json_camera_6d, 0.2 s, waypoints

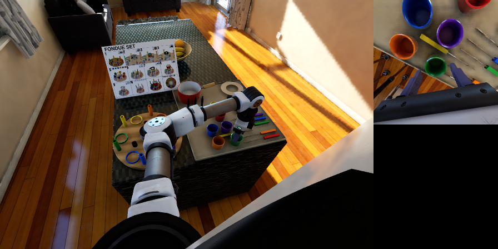R 242 46 796, 0 65 76, 50 -66 56, 70. Base. Camera 1434, 0 -65 -76
{"arm": {"position": [0.242, 0.046, 0.796], "rotation": [-0.864, -0.384, 0.327, 0.504, -0.656, 0.562], "gripper": 0.070}, "base": [0.000, 0.000, 0.000]}

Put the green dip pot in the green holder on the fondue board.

{"arm": {"position": [0.242, 0.050, 0.801], "rotation": [-0.864, -0.383, 0.327, 0.504, -0.656, 0.562], "gripper": 0.070}, "base": [0.000, 0.000, 0.000]}
